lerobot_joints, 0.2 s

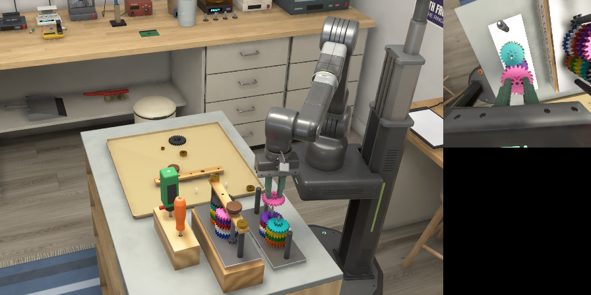R joints -63 35 67 1 79 -30, 342 457 159, -1 0 -100, 100 4 -1, 21. Torso joints 393. Base. Camera 657 1629 1084, -12 -83 -55, -99 12 3
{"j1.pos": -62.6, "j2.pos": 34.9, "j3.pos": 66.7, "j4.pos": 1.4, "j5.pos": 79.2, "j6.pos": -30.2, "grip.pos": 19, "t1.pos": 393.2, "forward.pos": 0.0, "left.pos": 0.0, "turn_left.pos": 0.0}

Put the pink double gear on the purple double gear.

{"j1.pos": -62.6, "j2.pos": 35.5, "j3.pos": 67.5, "j4.pos": 1.4, "j5.pos": 77.8, "j6.pos": -30.2, "grip.pos": 0, "t1.pos": 393.2, "forward.pos": 0.0, "left.pos": 0.1, "turn_left.pos": 0.0}
